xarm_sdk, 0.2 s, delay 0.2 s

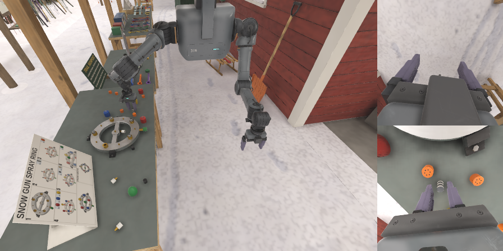R 86 -534 38, -1 0 -100, -13 -99 0, 34. L 542 206 48, 0 0 -100, 0 -100 0, 94. Base. Camera 1157 -175 832, -73 4 -69, 8 100 -3
right.set_servo_cartesian([86.5, -533.7, 37.8, -180.0, 0.3, -7.4])
right.set_gripper_position(308)
left.set_servo_cartesian([542.0, 205.9, 48.0, 180.0, 0.0, 0.0])
left.set_gripper_position(850)
base.move(0.0, 0.0, 0.0)

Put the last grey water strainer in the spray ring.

right.set_servo_cartesian([86.6, -534.1, 32.7, -180.1, 0.4, -7.4])
left.set_servo_cartesian([542.4, 206.0, 47.7, 180.0, 0.0, 0.0])
